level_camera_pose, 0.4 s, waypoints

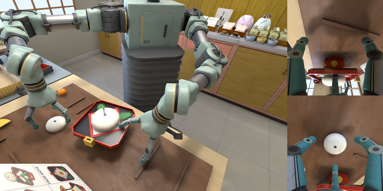R -349 453 393, 0 100 0, 65 0 76, 111, tips 0 -63 147, 55 31 147, -56 32 147. L 11 454 311, -37 92 13, 14 19 -97, 142, tips 0 82 147, 71 -41 147, -71 -41 147. Base. Camera 515, 3 63 78, 100 -5 0
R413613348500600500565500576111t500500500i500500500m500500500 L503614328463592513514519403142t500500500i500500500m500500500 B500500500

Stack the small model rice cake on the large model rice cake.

R413622348499600500565501576100t500503500i493497500m506497500 L503614328465593512515519403133m508504504
